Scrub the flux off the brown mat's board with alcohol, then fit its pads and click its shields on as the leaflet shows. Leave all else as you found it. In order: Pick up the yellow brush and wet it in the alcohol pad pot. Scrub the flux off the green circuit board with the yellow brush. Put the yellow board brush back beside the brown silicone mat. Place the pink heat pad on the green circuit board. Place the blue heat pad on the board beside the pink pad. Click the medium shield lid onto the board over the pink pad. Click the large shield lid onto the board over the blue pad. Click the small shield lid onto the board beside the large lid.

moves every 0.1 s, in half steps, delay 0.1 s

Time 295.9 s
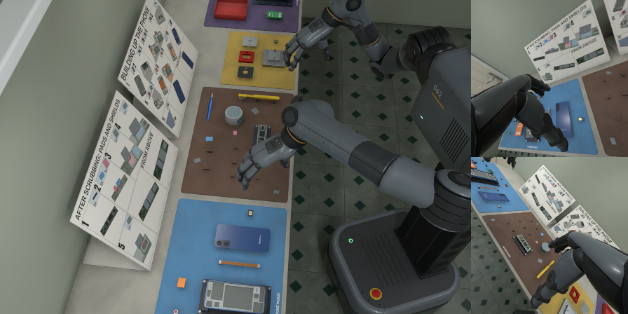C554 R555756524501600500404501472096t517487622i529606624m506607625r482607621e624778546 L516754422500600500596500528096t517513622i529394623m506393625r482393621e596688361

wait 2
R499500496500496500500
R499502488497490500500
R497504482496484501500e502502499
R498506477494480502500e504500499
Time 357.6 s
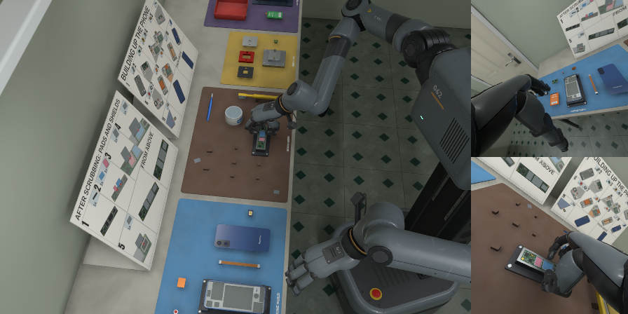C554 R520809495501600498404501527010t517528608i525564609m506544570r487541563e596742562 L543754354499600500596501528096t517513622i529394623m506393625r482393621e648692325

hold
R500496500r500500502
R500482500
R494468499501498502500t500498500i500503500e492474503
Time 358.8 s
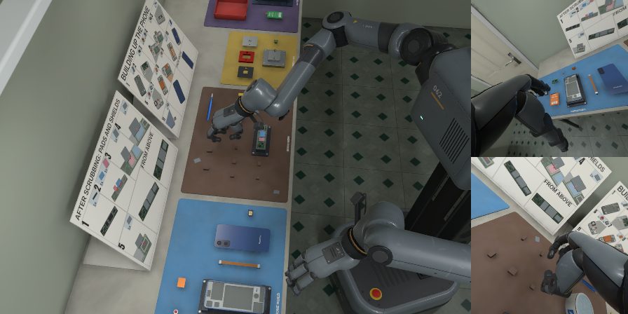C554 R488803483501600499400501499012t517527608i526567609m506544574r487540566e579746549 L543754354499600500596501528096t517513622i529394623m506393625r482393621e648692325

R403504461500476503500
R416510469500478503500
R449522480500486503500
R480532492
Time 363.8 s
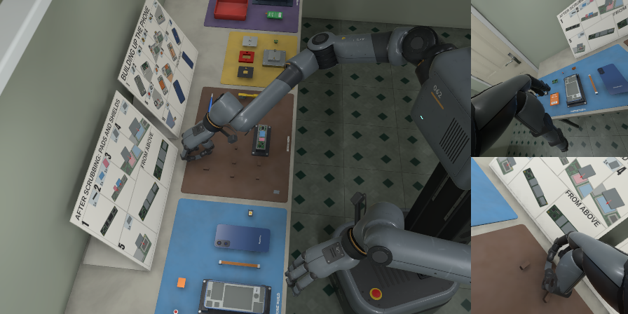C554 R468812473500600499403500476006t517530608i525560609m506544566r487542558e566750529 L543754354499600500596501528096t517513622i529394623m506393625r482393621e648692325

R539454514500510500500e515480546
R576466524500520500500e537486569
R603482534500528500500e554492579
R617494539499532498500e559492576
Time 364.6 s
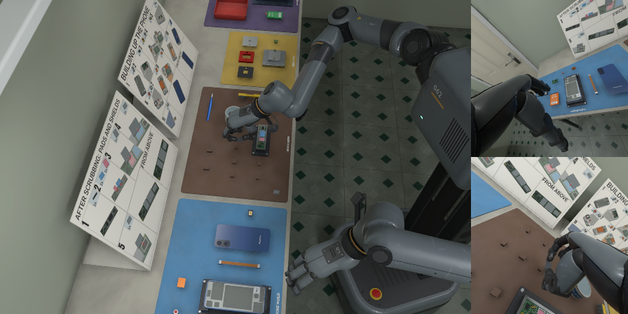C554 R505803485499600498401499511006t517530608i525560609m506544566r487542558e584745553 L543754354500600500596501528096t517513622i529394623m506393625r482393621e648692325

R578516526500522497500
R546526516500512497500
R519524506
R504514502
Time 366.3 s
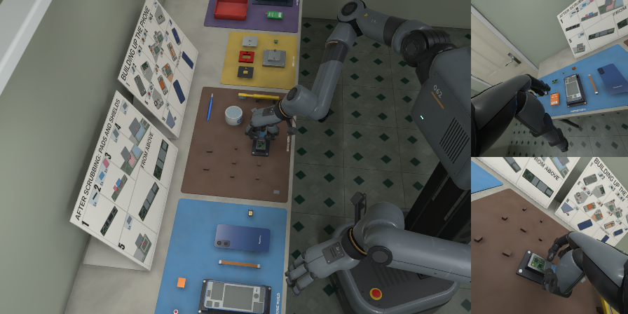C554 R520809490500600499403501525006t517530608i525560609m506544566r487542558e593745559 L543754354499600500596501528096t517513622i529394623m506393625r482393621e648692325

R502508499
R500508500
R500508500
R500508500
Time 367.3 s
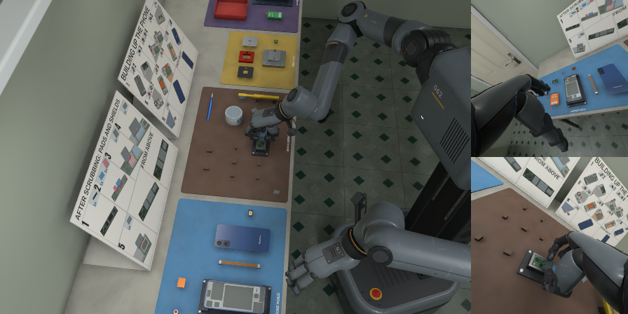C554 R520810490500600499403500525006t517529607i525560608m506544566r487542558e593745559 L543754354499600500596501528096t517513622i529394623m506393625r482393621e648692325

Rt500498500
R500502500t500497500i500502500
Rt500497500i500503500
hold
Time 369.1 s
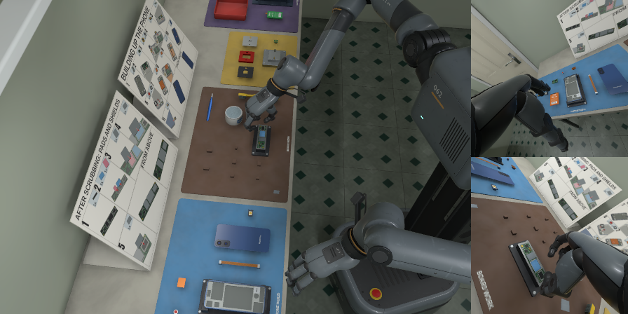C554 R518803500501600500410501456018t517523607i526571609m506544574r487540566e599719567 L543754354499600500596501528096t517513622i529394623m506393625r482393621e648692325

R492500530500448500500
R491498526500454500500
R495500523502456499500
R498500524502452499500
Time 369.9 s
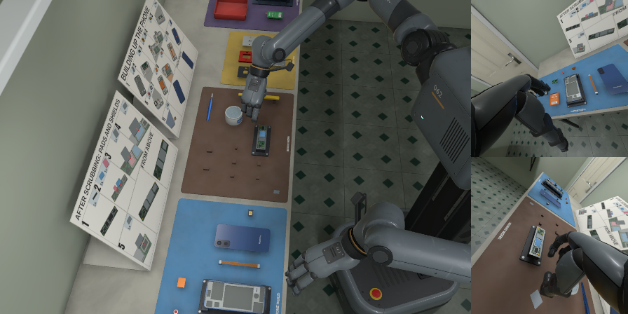C554 R515803511499600500468500405018t517523607i526570609m506544575r487540567e595715564 L543754354499600500596501528096t517513622i529394623m506393625r482393621e648692325

R495500531502438499500
R495500531502438499500
R495502531502436499500
R493504532503438498500
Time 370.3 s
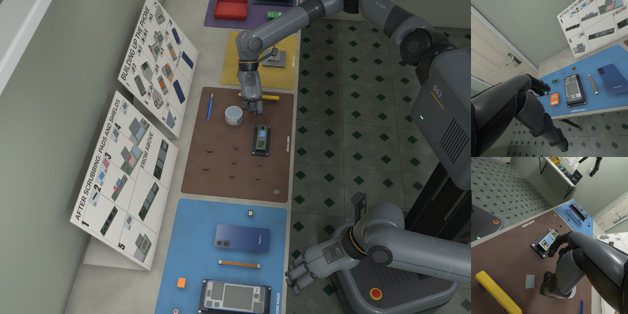C554 R514803517499600499514499401018t517523607i526570609m506544575r487540567e589724561 L543754354499600500596501528096t517513622i529394623m506393625r482393621e648692325

R493508532503438498500
R496520525503454498500
R499536513503474498500
R502534506
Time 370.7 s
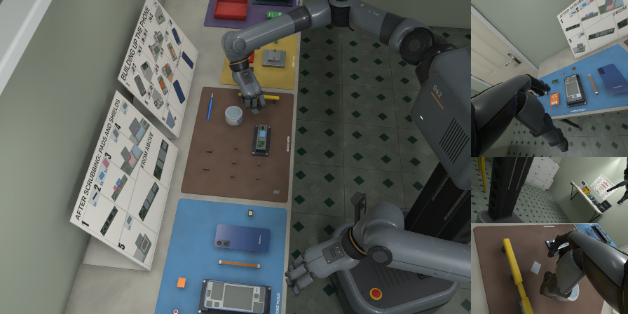C554 R513806523499600499550499413018t517523607i526570609m506544575r487540567e581732555 L543754354499600500596501528096t517513622i529394623m506393625r482393621e648692325

R501520502
R501510502500500500500
R501508502
hold
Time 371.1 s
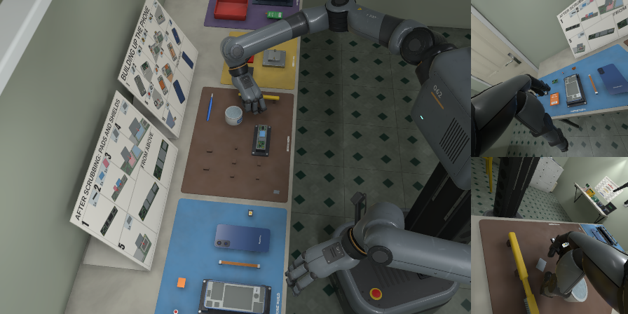C554 R513810523500600499552499415018t517523607i526570609m506544575r487540567e579735553 L543754354499600500596501528096t517513622i529394623m506393625r482393621e648692325

R500502500
hold
hold
R506514495
R513528491500502500500
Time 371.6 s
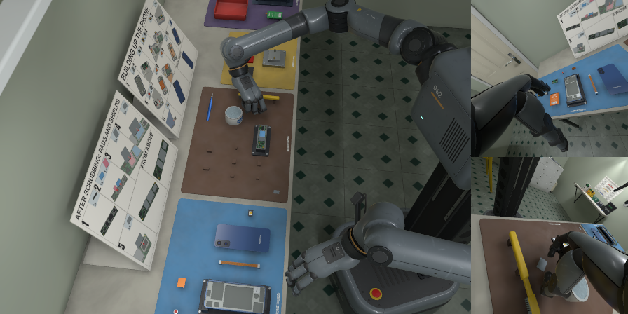C554 R513811523499600499552499415018t517523607i526570609m506544575r487540567e579735553 L543754354499600500596501528096t517513622i529394623m506393625r482393621e648692325

R511532492e503504500
R506526498
R502512499
hold
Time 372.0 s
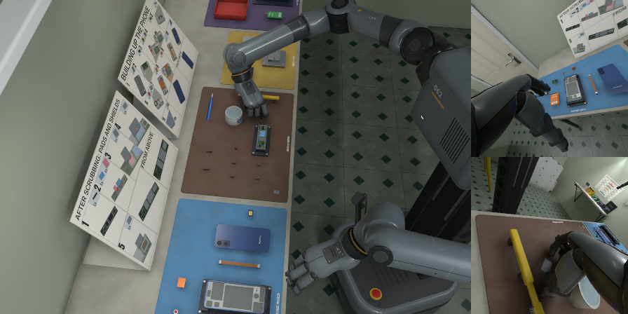C554 R515816522499600499551499414018t517523607i526570608m506544575r487540567e579736553 L544753354499600500596501528096t517513622i529394623m506393625r482393621e648692325

Rt500500501
R500510503
Ri500501502
Rt500499501i500501502
Rt501499501
R501506502
R501502502t501502501i500499502
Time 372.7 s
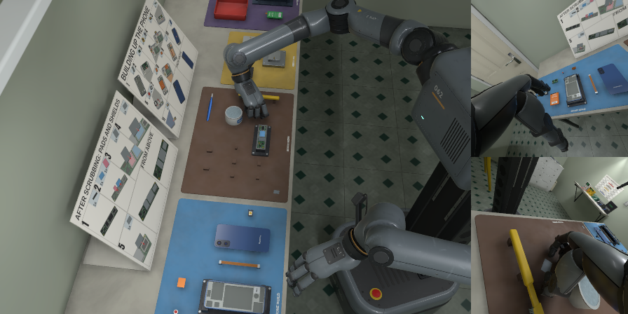C554 R515816522500600499551499414017t517523607i526570608m506544575r487540567e579736553 L544754354499600500596501528096t517513622i529394623m506393625r482393621e648692325

Rt500505500i500496501
Ri500495500
R500502503i500495500
Rt500502500i500495500
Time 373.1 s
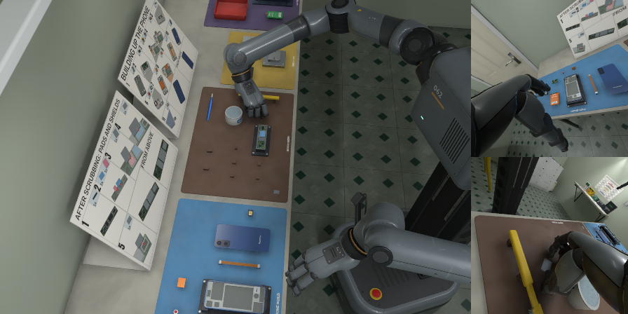C554 R515816522500600499551499414012t517527608i526567609m506544575r487540567e580736553 L544754354499600500596501528096t517513622i529394623m506393625r482393621e648692325

R498502501i500495500
Rt500498500i500499500
Rt500500499i500498499m500500499r500500499
Rt501502498i500497498m500500497r500500497
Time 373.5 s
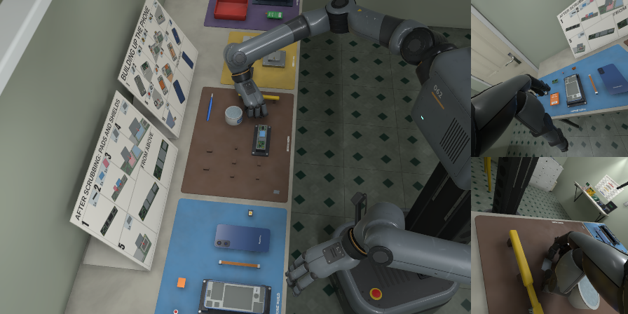C554 R515816522500600499551499414010t517527608i525563609m506544575r487540567e579736553 L544754354499600500596501528096t517513622i529394623m506393625r482393621e648692325

Rt501504499i500496499
Rt500503499m500500497r500500497
R500494500m500500497r500500497
R500486500m500500497r500500497
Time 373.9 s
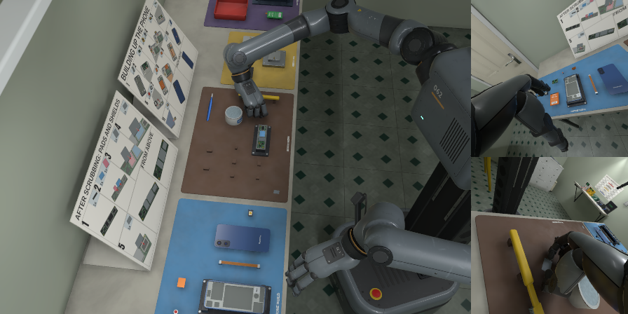C554 R515815522500600499551499414010t517527608i525563609m506544571r487540563e579736553 L544754354499600500596501528096t517513622i529394623m506393625r482393621e648692325

R500480500t501503499i500496498m500500497r500500497
R501480502
R500488500m500500497r500501498
hold
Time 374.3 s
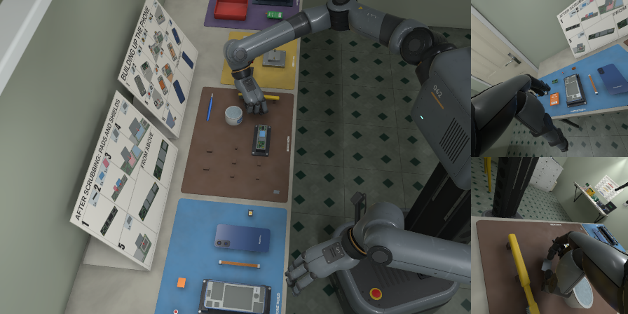C554 R515812522499600499551499414010t517527608i525563609m506544567r487540560e580734554 L543754354499600500596501528096t517513622i529394623m506393625r482393621e648692325

R500500500
Rr500501499
R500496500
R502480499501502502500
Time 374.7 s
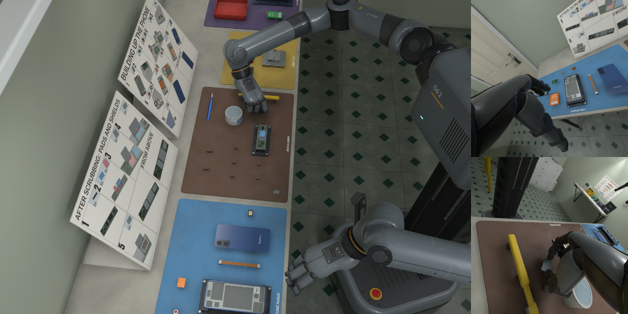C554 R515812522500600499551499414010t517527608i525563609m506544566r487541558e580734554 L543754354499600500596501528096t517513622i529394623m506393625r482393621e648692325

R501462494501506502500
R506460474500522500500
R511468447499542498500
R513482432500554500500
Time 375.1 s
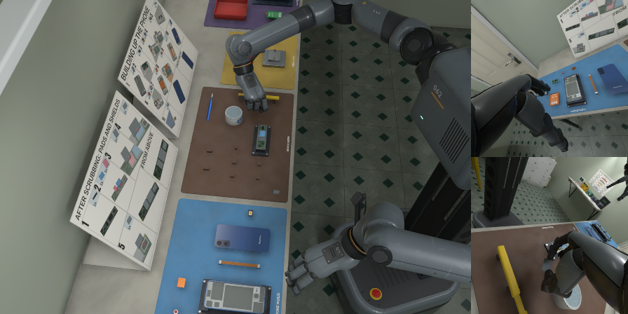C554 R515805518499600500541500409010t517527608i525563609m506544565r487542558e583730557 L543754354499600500596501528096t517513622i529394623m506393625r482393621e648692325

R513494426498560501500
R513498426497562502500e526462519 Le500500500
R513502429497560500500e519466513
R510510441497548500500e511478505
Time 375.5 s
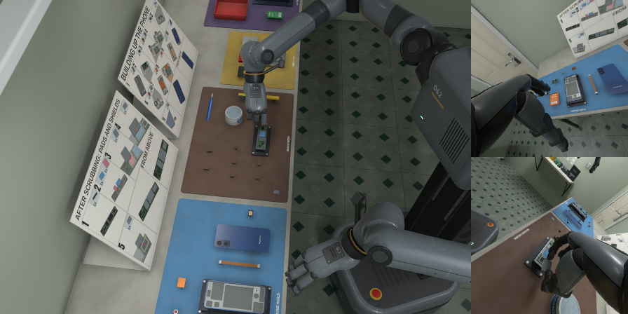C554 R518803502500600501497501400010t517527608i525563609m506544565r487542558e589723562 L543754354500600500596501528096t517513622i529394623m506393625r482393621e648692325

R507520458498532501500e504494502
R502518479498516501500
R503512493498506501500
R500506500
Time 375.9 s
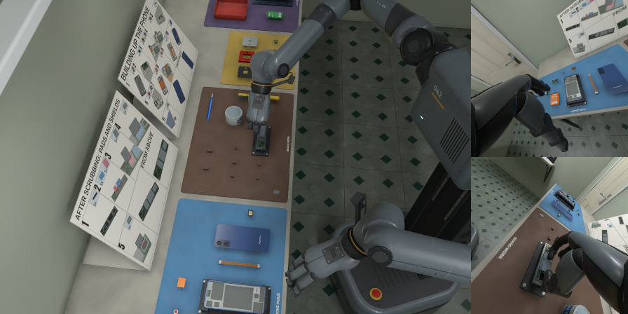C554 R519806495501600500477500403010t517527608i525563609m506544565r487542558e590721562 L543754354499600500596501528096t517513622i529394623m506393625r482393621e648692325

R501506502
hold
R500502500
hold
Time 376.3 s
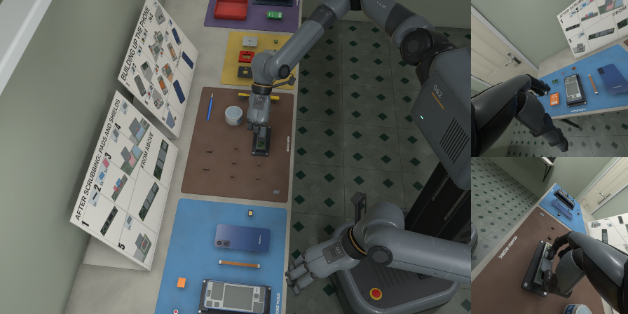C554 R519807495500600500476500403010t517527608i525563609m506544565r487542558e590721562 L543754354499600500596501528096t517513622i529394623m506393625r482393621e648692325

hold
R500500500
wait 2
R499502496
R497504492500498500500
R498506494
R499506498
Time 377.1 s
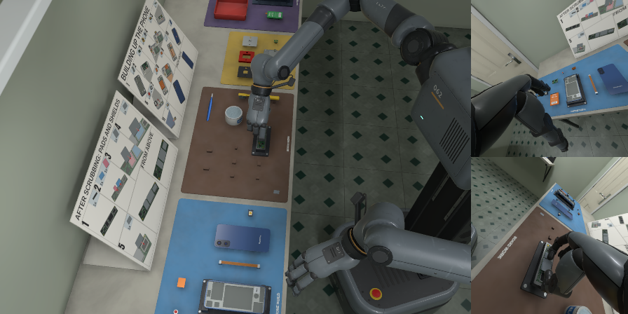C554 R519808494500600500477500403010t517527608i525563609m506544565r487542558e589722562 L543754354499600500596501528096t517513622i529394623m506393625r482393621e648692325

R500506500
R500506500
R500506500
R501506502
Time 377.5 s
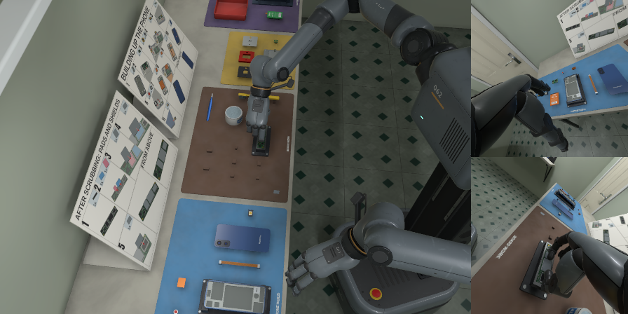C554 R519809494500600499477499403010t517527608i525563609m506544565r487542558e589723562 L544754354499600500596501528096t517513622i529394623m506393625r482393621e648692325

R501506502
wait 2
R500504500
R500502500t501503499i500497499
Rt500501500i500499500
Rt500499500i500501500
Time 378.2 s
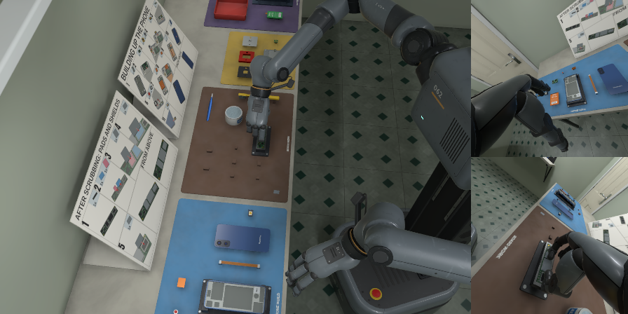C554 R519809494500600499477499403010t517527608i525563609m506544565r487542558e589724562 L544754354499600500596501528096t517513622i529394623m506393625r482393621e648692325

Rt500498500i500502500
Rt500497500i500503500
Rt500497500i500504500
hold
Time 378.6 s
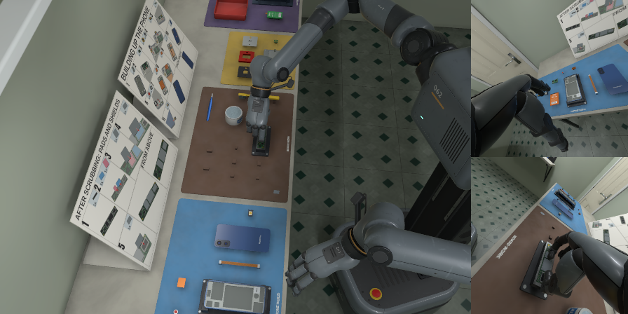C554 R519809494500600500477500403012t517526608i526564608m506544565r487542558e589724562 L543754354499600500596501528096t517513622i529394623m506393625r482393621e648692325

Rt500498500i500503501
hold
hold
Rt500501500
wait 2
R502480499
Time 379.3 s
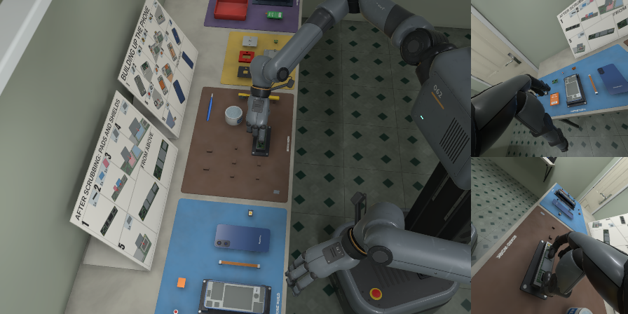C554 R519809494500600499477499403015t517524608i526567608m506544565r487542558e589724562 L543754354499600500596501528096t517513622i529394623m506393625r482393621e648692325

R503464490t500503500i500499502m500500509r500498509
R507466455501502502500t500505500i499496500
R514480416m500500507
R518490391500502500500t501504500i500497500
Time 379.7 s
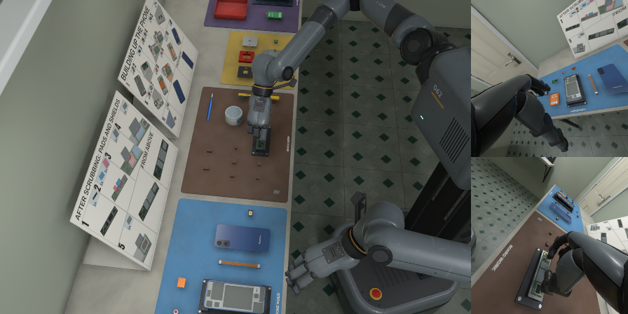C554 R520803487500600500477500403011t517527608i526565609m506544574r487540566e589721562 L544754354499600500596501528096t517513622i529394623m506393625r482393621e648692325

R518498381t501500499i500498499r500501500
R520500377500502500500t500499500i500499500
R520500380501502502500t500498500i500499500e453544455
R521502386501502502500t500501499i500497499m500500499r500500499
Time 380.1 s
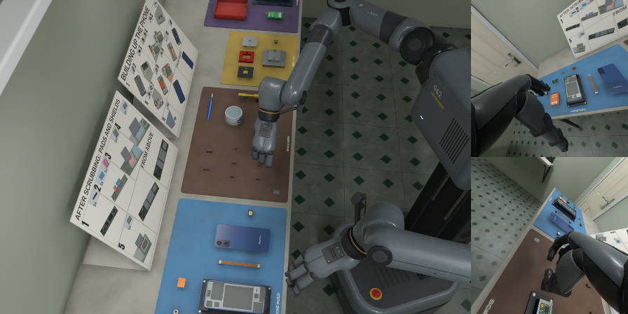C554 R524803462501600501475501403008t518528607i525563609m506543575r487541566e581730555 L543754354499600500596501528096t517513622i529394623m506393625r482393621e648692325

R518506398t500501500i500499500m500501500r500500501
R512522435498502501500t500502500i500501500r500500501
R505534472m500500501
R501530494
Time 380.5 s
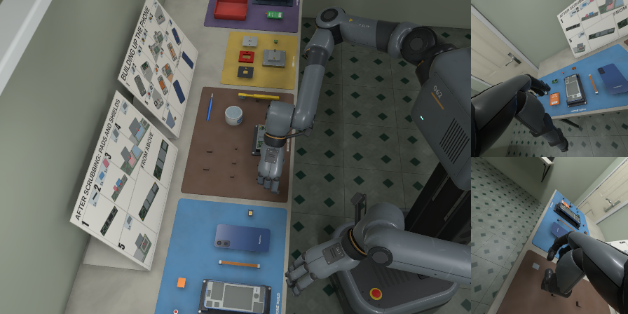C554 R527806443500600501474501403007t518529607i525562609m506544575r487541567e572740545 L543754354499600500596501528096t517513622i529394623m506393625r482393621e648692325

R500516500
R501508502500500500500
R500506500
R500504500
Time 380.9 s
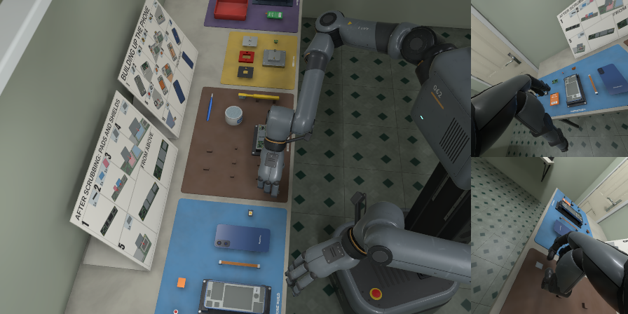C554 R527809443500600501474501403007t518530607i525562609m506544575r487541567e573743544 L543754354499600500596501528096t517513622i529394623m506393625r482393621e648692325

hold
hold
hold
hold
R506514495500504500500
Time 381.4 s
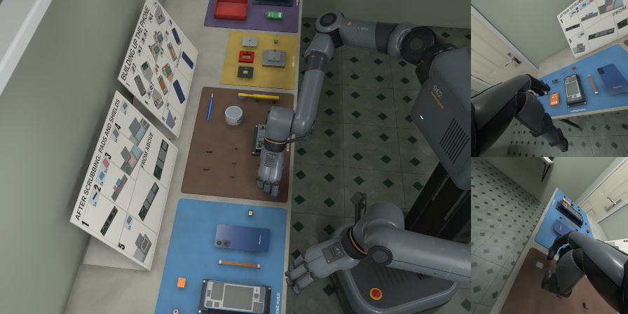C554 R527810443500600501474501403007t518530607i525562609m506544575r487541567e573743544 L543754354499600500596501528096t517513622i529394623m506393625r482393621e648692325

R513526491500506500500
R511528492500504500500
R506524498
R503514500
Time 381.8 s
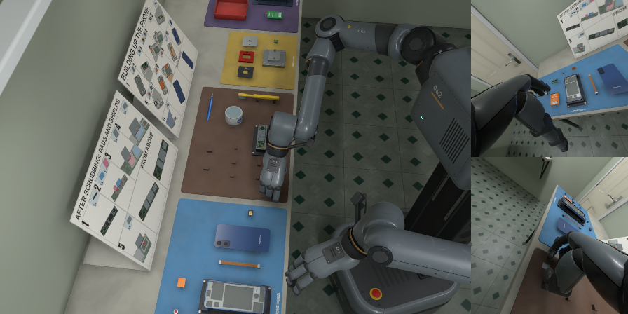C554 R529815442501600501471501404007t518530607i525562609m506544575r487541567e573746543 L543754354499600500596501528096t517513622i529394623m506393625r482393621e648692325

R500504500
hold
Ri500501501
Rt499500501
hold
Ri500501502
hold
R500502500t500502500i500498501
Rt500504500i500495500
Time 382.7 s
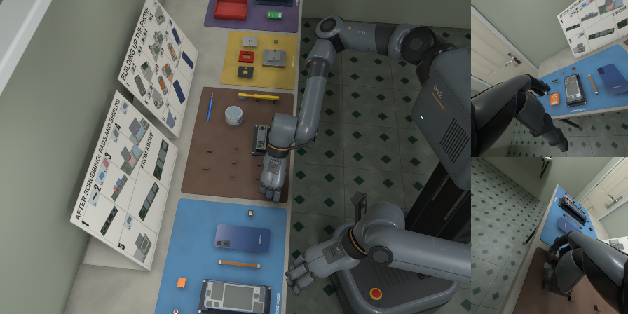C554 R529815442500600501471501404006t517530608i525562609m506544575r487541567e574747543 L544754354499600500596501528096t517513622i529394623m506393625r482393621e648692325

Rt500504500
Rt500504500i500495500
Ri500495500
R500502503t500503500i500495500
